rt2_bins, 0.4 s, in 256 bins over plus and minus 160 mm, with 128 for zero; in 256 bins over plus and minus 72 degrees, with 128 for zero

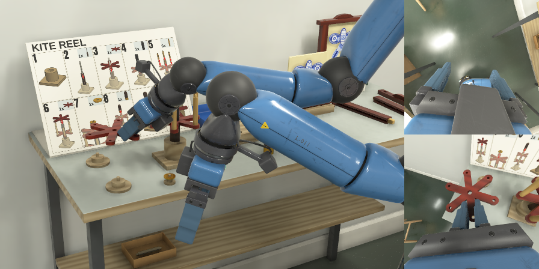R 720 -214 140, 61 -35 -71, -50 -87 -1, 17. L 561 171 154, 26 -4 -97, -14 -99 0, 94. Base. Camera 525 1033 675, 2 -92 -40, -100 -3 1

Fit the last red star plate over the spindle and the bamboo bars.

0 112 103 189 128 128 129 254 128 128 128 128 128 128 0 128 128 128
